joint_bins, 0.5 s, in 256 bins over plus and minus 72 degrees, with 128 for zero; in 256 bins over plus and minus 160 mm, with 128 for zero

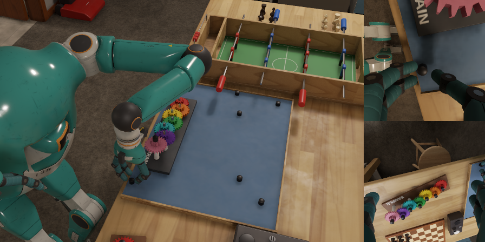R joints 125 110 -53 133 130 -91 -38, 333 -250 251, 16 23 -96, -17 96 20, 126, tips 0 -75 146, 12 74 147, -12 74 147. L joints 108 55 -68 130 -86 92 101, 360 76 41, -3 0 -100, 100 3 -3, 19, tips 0 18 145, 12 -18 146, -12 -17 147. Torso joints 362. Base. Camera 855 -462 952, -38 61 -70, 85 53 0

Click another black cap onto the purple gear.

128 128 128 128 128 128 128 255 128 128 128 128 128 128 128 128 128 126 127 127 128 125 127 128 38 128 128 128 128 128 128 128 128 128 128 128 128 128
